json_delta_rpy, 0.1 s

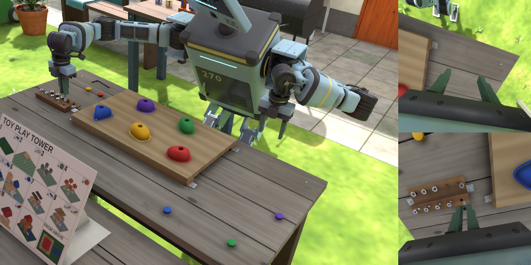R 546 -489 893, 0 0 -100, 9 100 0, 11. L 380 336 955, 0 0 -100, 0 100 0, 62. Base. Camera 1549 665 1684, -75 -39 -54, -51 85 9

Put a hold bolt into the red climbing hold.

{"right": {"position": {"x": 0.8, "y": 24.4, "z": 10.0}, "grip": 0.07}}
